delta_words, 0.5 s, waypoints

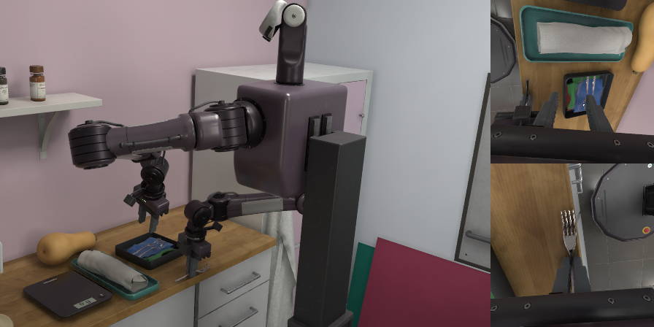R -125 814 1553, -7 100 6, 71 9 -69, 5. L -258 634 1501, -16 92 35, -74 -35 58, 40. Base. Camera 1708, 2 27 96, 100 -6 0

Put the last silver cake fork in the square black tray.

R up 6 away 1 open 1 L right 0 B500500500
